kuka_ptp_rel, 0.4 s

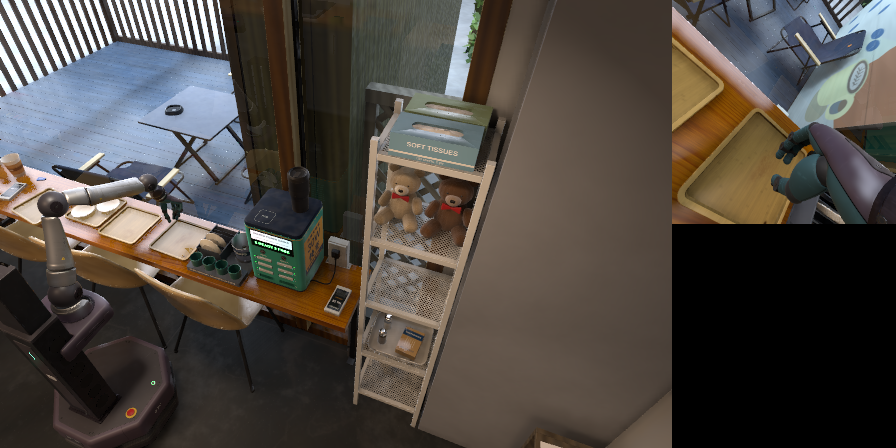R joints -17 28 -43 82 21 57 -29, 570 -120 124, -31 -15 -94, 95 -3 -31, 22, tips 15 28 124, 23 65 125, 7 65 125, -10 40 66, -22 39 60. Torso joints 469. Base. Camera -531 -1359 1474, 68 26 -68, 36 -93 0

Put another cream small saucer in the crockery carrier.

PTP_REL {A1 -13.89, A2 0.01, A3 -0.28, A4 1.61, A5 -2.47, A6 -1.53, A7 12.63}
